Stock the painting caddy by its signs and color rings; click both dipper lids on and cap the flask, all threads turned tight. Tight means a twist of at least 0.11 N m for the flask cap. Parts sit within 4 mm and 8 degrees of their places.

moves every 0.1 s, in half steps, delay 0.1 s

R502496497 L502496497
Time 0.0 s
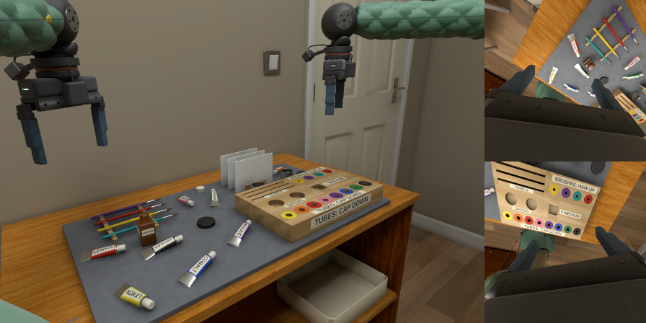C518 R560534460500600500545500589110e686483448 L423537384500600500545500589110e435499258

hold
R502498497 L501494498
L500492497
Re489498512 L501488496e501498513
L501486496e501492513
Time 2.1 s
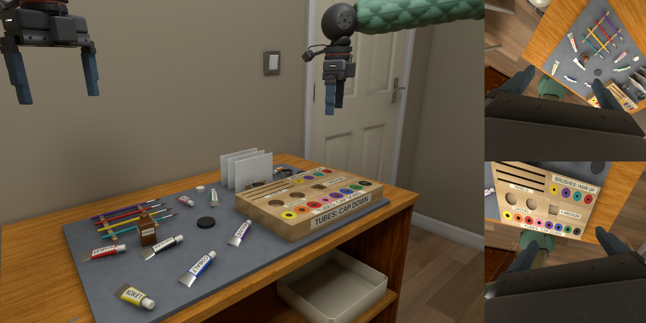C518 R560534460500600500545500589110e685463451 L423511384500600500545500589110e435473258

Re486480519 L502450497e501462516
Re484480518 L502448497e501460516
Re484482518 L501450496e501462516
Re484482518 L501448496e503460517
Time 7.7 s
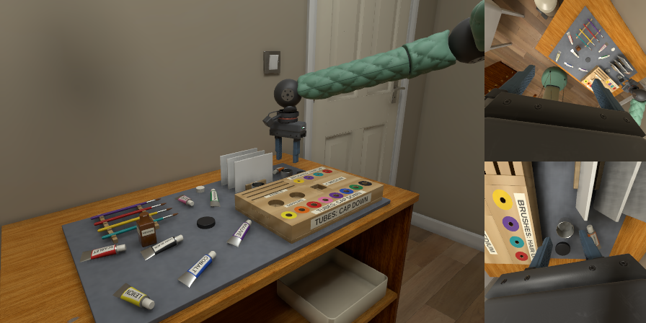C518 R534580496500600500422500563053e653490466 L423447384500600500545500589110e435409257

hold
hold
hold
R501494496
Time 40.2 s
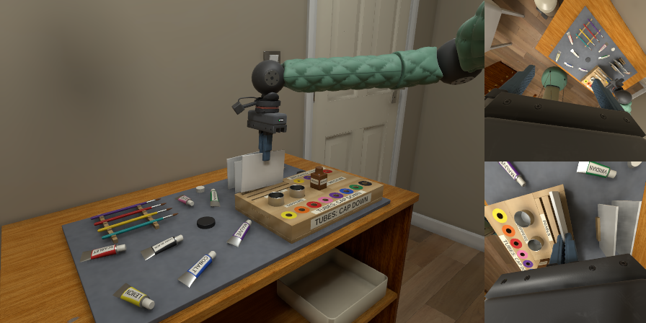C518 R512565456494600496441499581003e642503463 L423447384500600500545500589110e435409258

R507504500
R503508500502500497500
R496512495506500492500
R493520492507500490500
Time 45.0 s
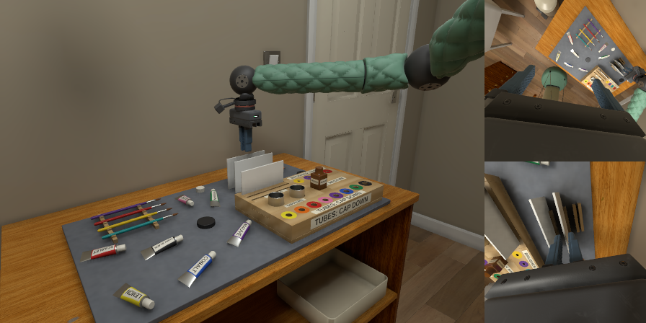C518 R500571492500600500441500581013e624507463 L423447384500600500545500589110e435409257

R501530498
R502522497
R502510497
hold
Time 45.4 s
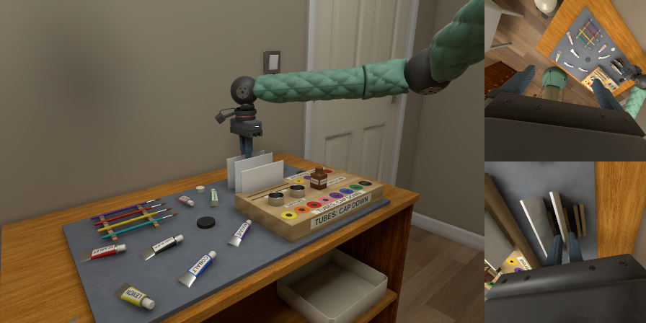C518 R500577492500600500441500581013e624509462 L423447384500600500545500589110e435409257

hold
hold
R500496497500500500487
hold
hold
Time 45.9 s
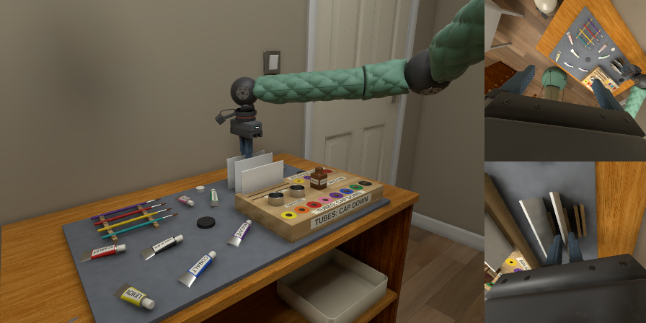C518 R500577492500600500441500581013e623509462 L423447384500600500545500589110e435409257

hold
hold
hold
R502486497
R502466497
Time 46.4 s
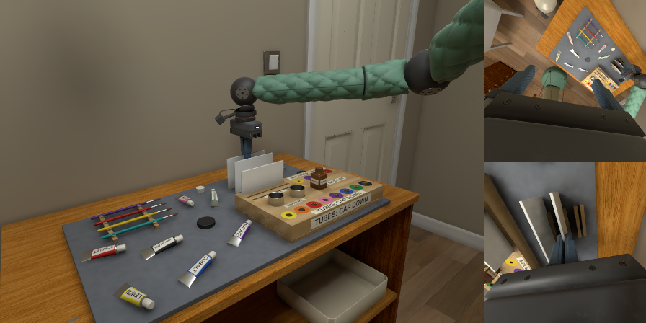C518 R500577492500600500441500581003e624509462 L423447384500600500545500589110e435409257

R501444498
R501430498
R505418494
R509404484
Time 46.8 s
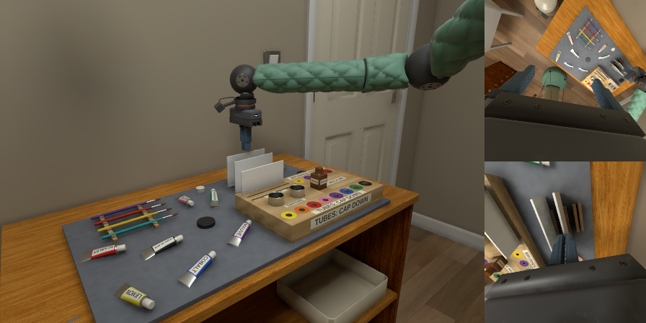C518 R500564492500600500441500581000e625505464 L423447384500600500545500589110e435409257

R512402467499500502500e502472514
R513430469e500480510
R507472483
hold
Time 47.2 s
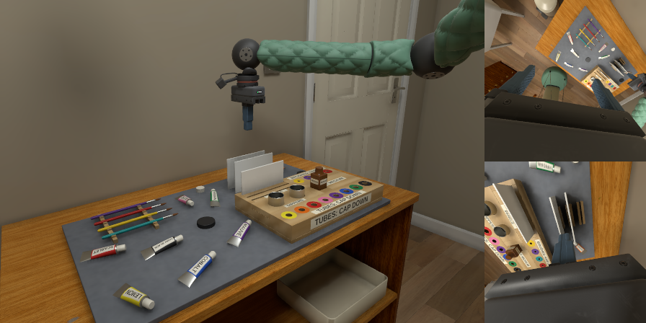C518 R502550487499600500441499581000e628499467 L423447384500600500545500589110e435409257

hold
R497518508500500500517
R491538516
R491552518501500498500
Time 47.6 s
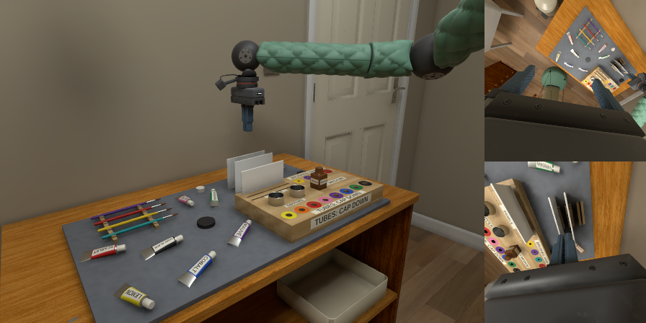C518 R501555489499600499441500581017e627501466 L423447384500600500545500589110e435409258

R493550517
R495544511
R498534506
R500516500
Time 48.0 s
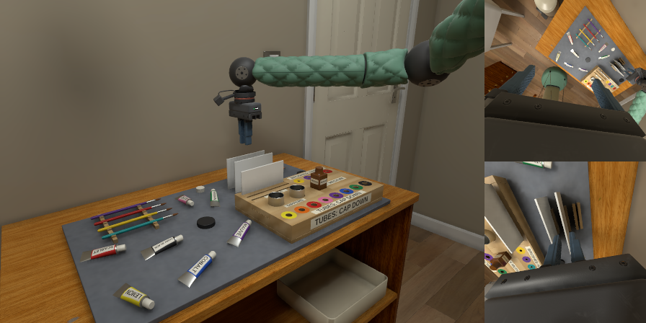C518 R499565492500600500441500581017e624504465 L423447384500600500545500589110e435409257

hold
hold
hold
hold
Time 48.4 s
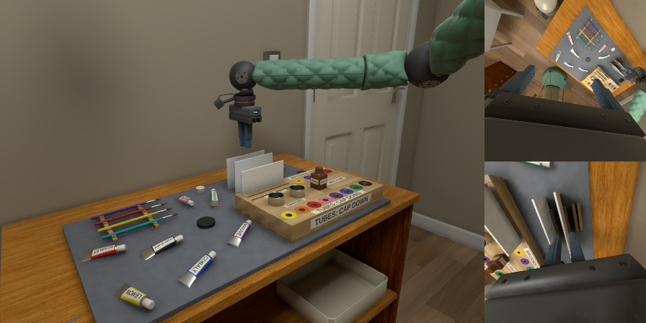C518 R499565492500600500441500581017e624505464 L423447384500600500545500589110e435409257

hold
R502518497500500500496
R502538497
R502546497
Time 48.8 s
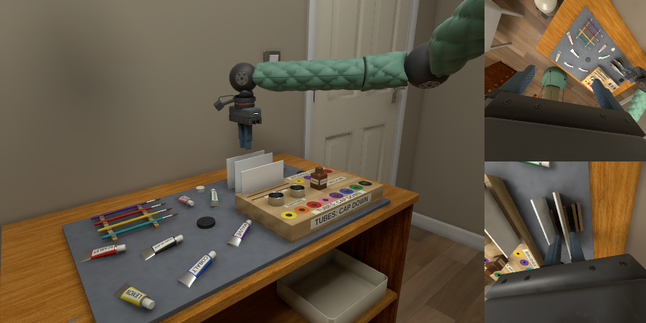C518 R499570492500600500441500581013e624506464 L423447384500600500545500589110e435409257

R502540497
R502530497
R502522497
R501510498
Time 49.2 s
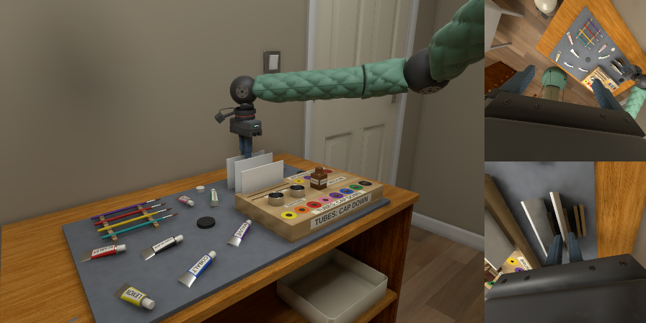C518 R500577492500600500441500581013e623509462 L423447384500600500545500589110e435409257

hold
hold
hold
hold
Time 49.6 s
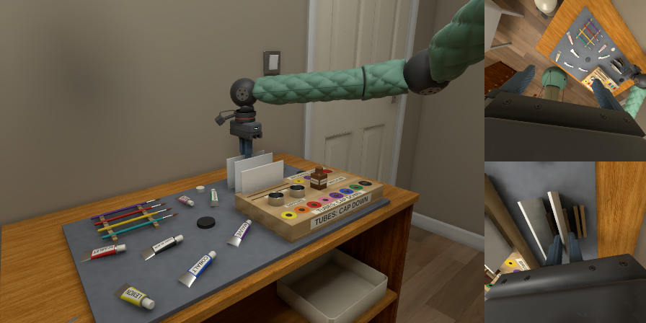C518 R500578492500600500441500581013e623509462 L423447384500600500545500589110e435409257

R500496497500502500487
hold
hold
R502496497
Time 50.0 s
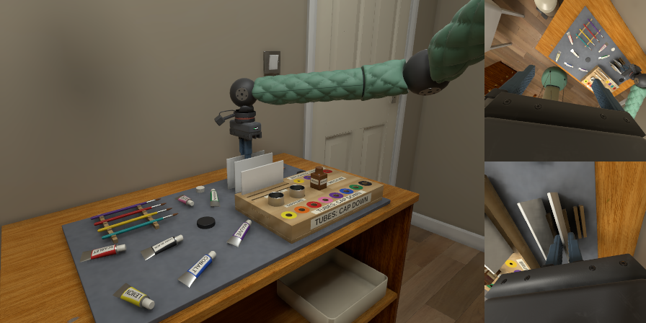C518 R499578492500600500441500581003e623509462 L423447384500600500545500589110e435409257

R502492497
R502476497
R501458498
R501438498
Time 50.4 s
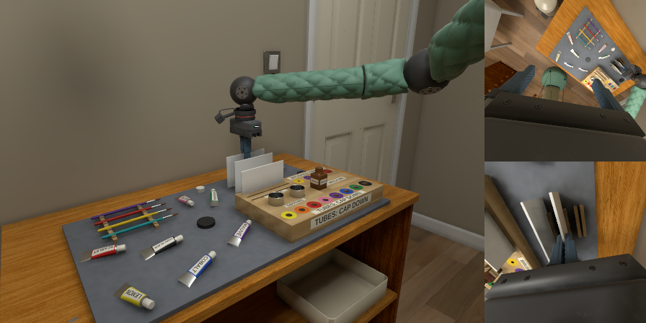C518 R499574492500600500441500581003e624508463 L423447384500600500545500589110e435409257

R502422497
R505410489
R509402477
R515404459499500502500
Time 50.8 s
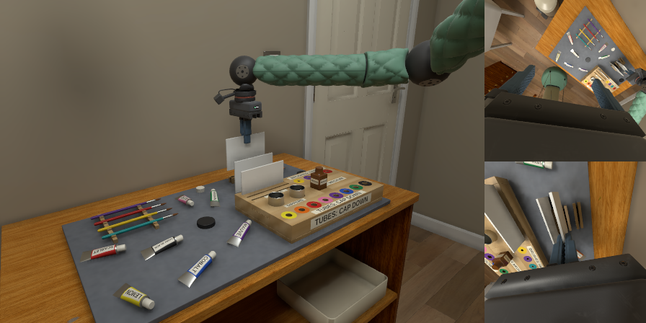C518 R500557490500600500441500581003e626502466 L423447384500600500545500589110e435409257

R523410442
R531428424498500503500
R535446412498500503500
R538468401495500504500
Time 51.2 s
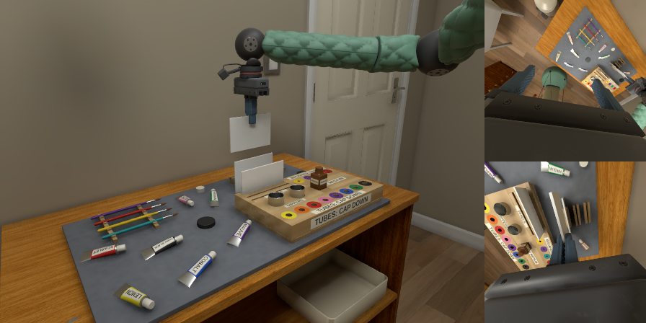C518 R506542476497600499442499581003e634496467 L423447384500600500545500589110e435409257

R539484397495500504500
R538512401 L501498496
R534538413498500503500
R525560436
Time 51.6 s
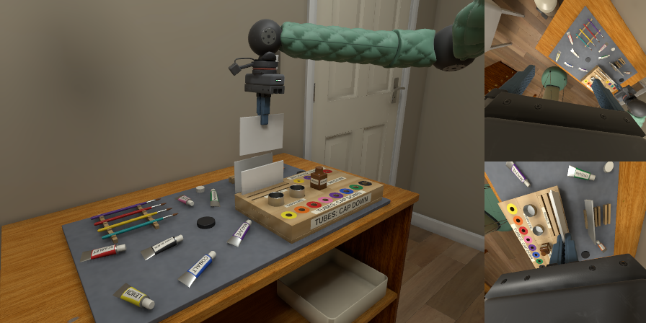C518 R513544456495600497442499581003e642495466 L423447384500600500545500589110e435409257

R515570459496500502500
R508566479497500500500
R505556489
R502540494
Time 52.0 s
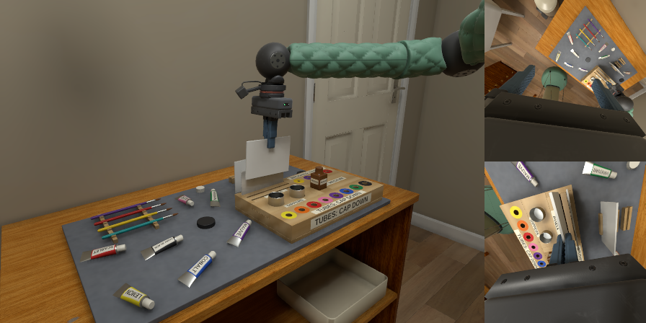C518 R515558451494600496442500581003e645499464 L423447384500600500545500589110e435409258

R501528496
hold
R502500497
hold
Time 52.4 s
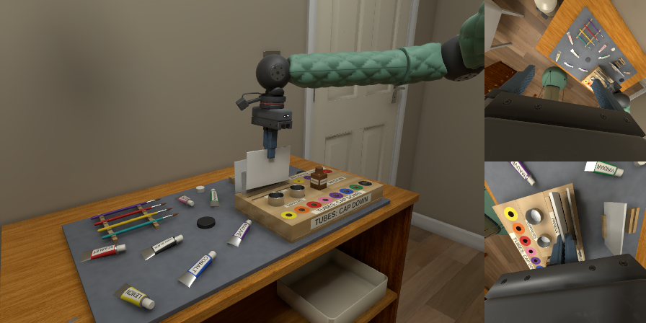C518 R515562451494600496442500581003e645501463 L423447384500600500545500589110e435409257

hold
R501498498
R503502500500498503500
R503504500
R501506498
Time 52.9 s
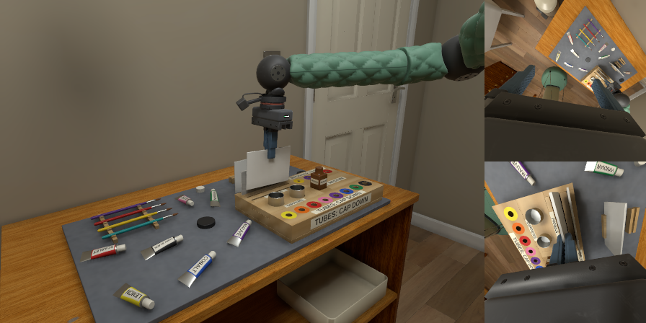C518 R515563451494600496441500581003e645501463 L423447384500600500545500589110e435409258

R500508497
R501510496
R502506497
hold
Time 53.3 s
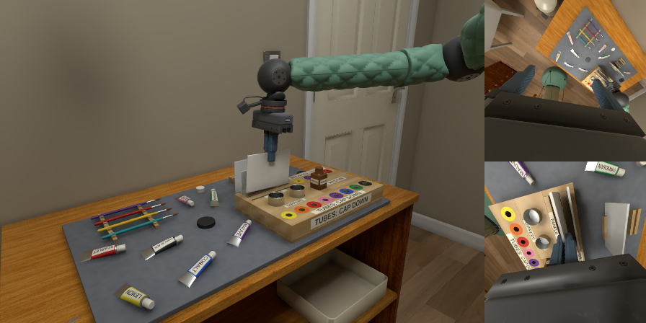C518 R515565451493600496441499581003e645502463 L423447384500600500545500589110e435409258

hold
hold
R504498501
R506504502501500498500
R503508500504500495500
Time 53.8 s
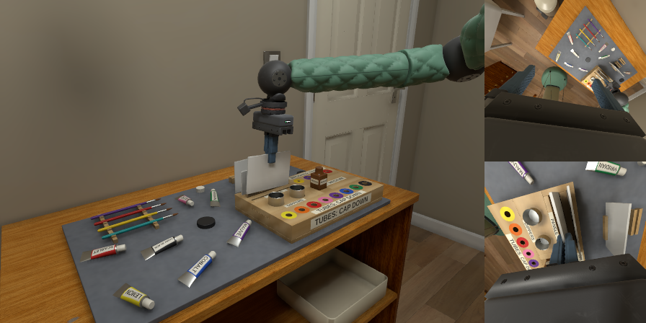C518 R516566451493600496441499581003e646501463 L423447384500600500545500589110e435409258

R496514495506500492500
R495520494506502492500
R495528494505500494500
R498528493
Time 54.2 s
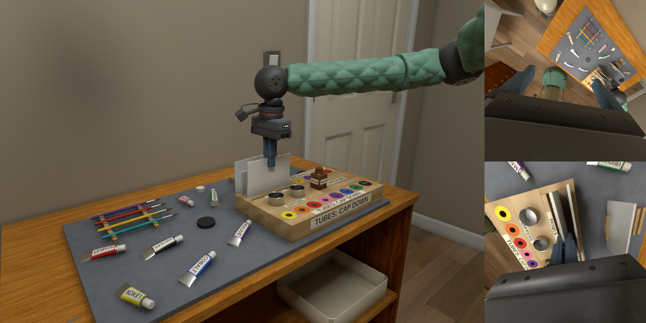C518 R515570451498600499441500581003e642506462 L423447384500600500545500589110e435409258

R499522494
R502512497
hold
hold
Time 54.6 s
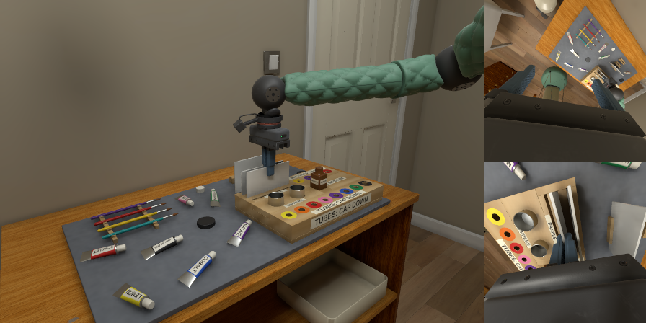C518 R515575451499600500441500581003e641507461 L423447384500600500545500589110e435409258

R500496497
R500498497
hold
hold
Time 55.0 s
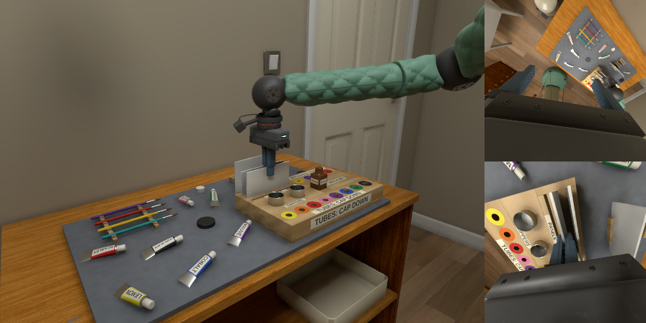C518 R515575451499600500441500581003e641507461 L423447384500600500545500589110e435409258

R500498497
hold
hold
hold
R502496497500502500510
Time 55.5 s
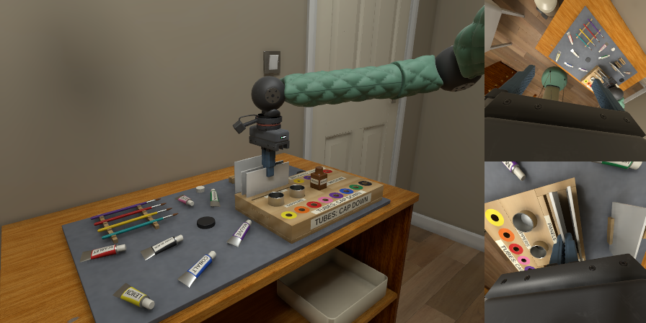C518 R514575451499600500441500581003e641507461 L423447384500600500545500589110e435409258

R502496497500500500508
hold
hold
hold
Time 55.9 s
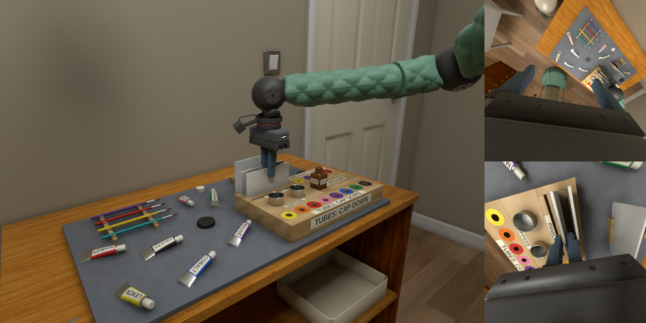C518 R515575450499600500441500581011e641507461 L423447384500600500545500589110e435409258

hold
hold
hold
hold
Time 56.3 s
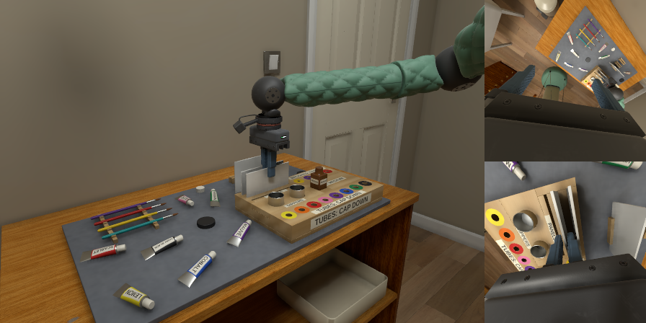C518 R515575450499600500441500581011e641507461 L423447384500600500545500589110e435409258

hold
R501494498
hold
hold
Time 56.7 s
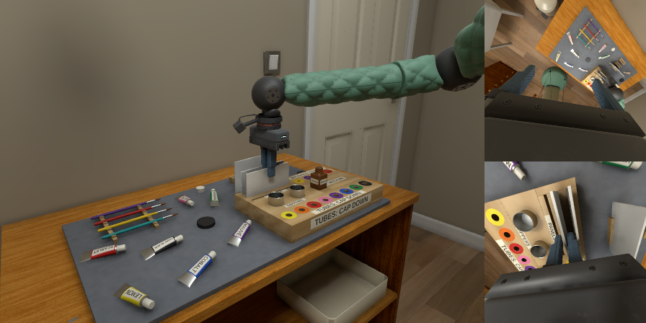C518 R515575451499600500441500581011e641507461 L423447384500600500545500589110e435409258

hold
hold
hold
hold
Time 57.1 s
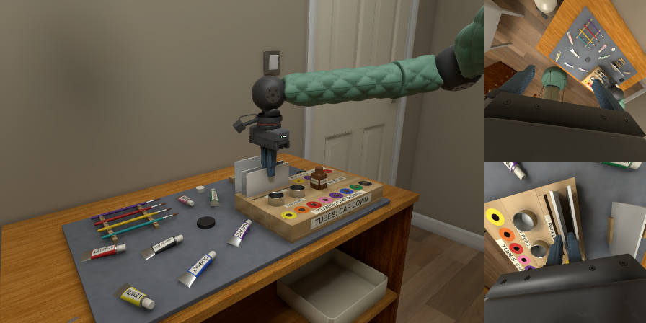C518 R515575451499600500441500581011e641507461 L423447384500600500545500589110e435409258

hold
R501494496
R501478496
R500460500
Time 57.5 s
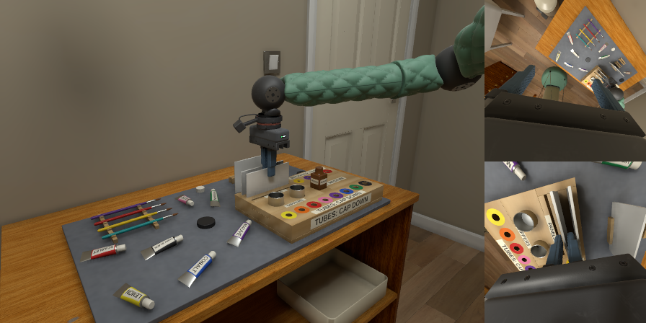C518 R515574450499600500441500581011e641507461 L423447384500600500545500589110e435409258

R496448519
R492450541
R484460565
R480470585
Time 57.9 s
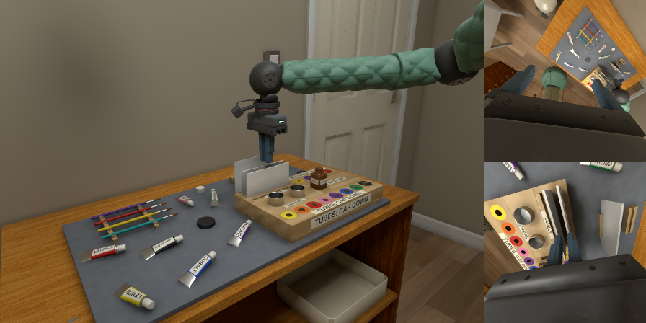C518 R513564459499600500441500581011e640503463 L423447384500600500545500589110e435409258

R478478591
R478482588501500498500
R479488579
R484494563
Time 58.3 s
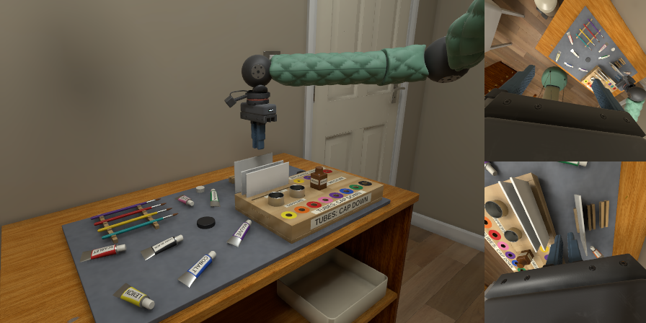C518 R508562477500600499441501580011e634502465 L423447384500600500545500589110e435409257

R491506543
R495514524
R498510509
hold
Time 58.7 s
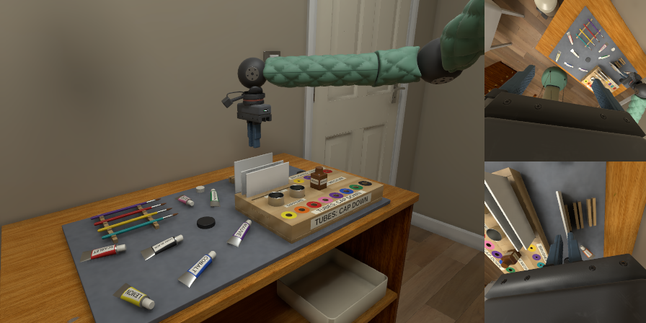C518 R506564484500600500441500580011e632503465 L423447384500600500545500589110e435409257

hold
hold
R500518497502500501503
R500540497
R501550496
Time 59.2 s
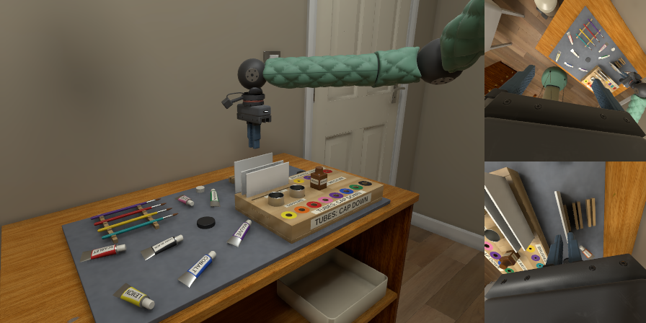C518 R506567484500600500441500580011e632504464 L423447384500600500545500589110e435409257

R500542497
R500532497
R501524498
R502510497
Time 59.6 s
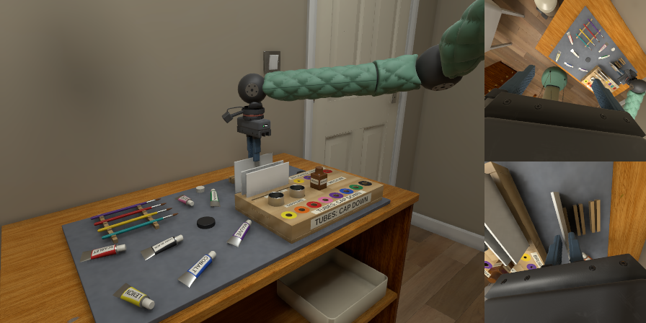C518 R506576484500600500441500580014e631507462 L423447384500600500545500589110e435409257

R502500497
hold
hold
R501496498500500500486
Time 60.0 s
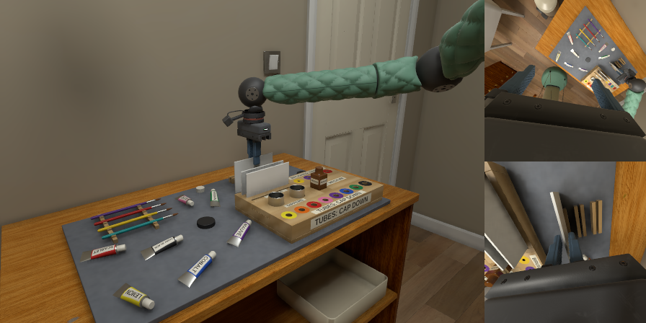C518 R506577484500600500441499580014e631508462 L423447384500600500545500589110e435409257

hold
hold
hold
R501486498
R501468498
